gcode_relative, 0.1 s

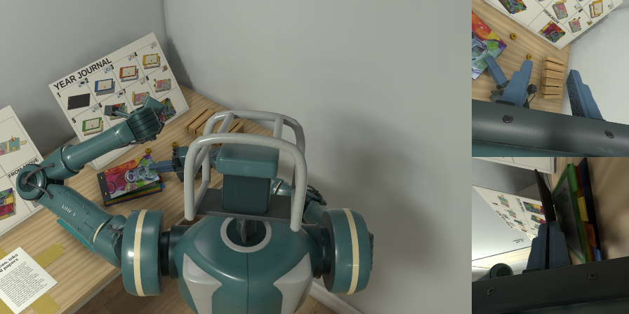R 484 266 52, 0 99 -16, 5 -16 -99, 2. L 441 252 281, 81 14 -57, 56 -50 66, 44. Base. Camera -556 30 1071, 73 -1 -68, -1 -100 0

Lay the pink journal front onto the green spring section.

T1 G91 G1 X0.0 Y0.0 Z0.0 A0.0 B0.0 C0.0 S33.5
